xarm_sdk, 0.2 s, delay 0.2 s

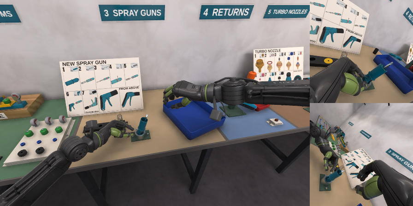R 522 -163 969, 45 35 -82, 44 71 54, 18, tips 15 30 124, 23 63 125, 7 63 125, -10 40 66, -22 39 60. L 532 3 835, 1 -89 -45, -100 0 -2, 3, tips 15 -34 124, 16 -60 125, 6 -44 74, -10 -40 66, -21 -39 59. Base. Head -11 35. Camera 108 -18 1283, 80 -16 -58, -20 -98 0
right.set_servo_cartesian([522.3, -163.0, 969.4, 146.5, 9.4, 141.9])
right.set_gripper_position(162)
right.move_thumb(15.1, 30.1, 124.4)
right.move_index(23.5, 63.5, 125.4)
right.move_middle(6.6, 63.5, 125.5)
right.move_ring(-9.5, 40.3, 65.8)
right.move_little(-21.6, 39.3, 59.6)
left.set_servo_cartesian([532.0, 2.6, 835.2, -177.9, -63.1, -91.6])
left.set_gripper_position(31)
left.move_thumb(15.3, -33.7, 123.9)
left.move_index(15.5, -60.4, 125.1)
left.move_middle(6.0, -43.9, 74.2)
left.move_ring(-10.3, -40.0, 66.1)
left.move_little(-21.3, -38.7, 59.5)
base.move(0.0, 0.0, 0.0)
head.move(-11.4, 35.5)

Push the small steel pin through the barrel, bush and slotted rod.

right.set_servo_cartesian([522.3, -162.9, 969.1, 146.5, 9.5, 141.8])
right.set_gripper_position(231)
right.move_thumb(15.1, 21.1, 126.4)
right.move_index(23.5, 74.5, 128.4)
right.move_middle(5.6, 57.5, 121.5)
right.move_ring(-9.5, 40.4, 65.9)
right.move_little(-21.5, 39.4, 59.6)
left.set_servo_cartesian([531.9, 1.9, 835.4, -177.9, -63.1, -91.7])
left.set_gripper_position(35)
left.move_thumb(15.2, -33.6, 123.9)
left.move_index(15.5, -61.4, 126.1)
left.move_middle(6.0, -43.7, 74.1)
left.move_ring(-10.4, -40.1, 66.3)
left.move_little(-20.6, -38.9, 58.8)
base.move(0.0, -0.1, 0.0)
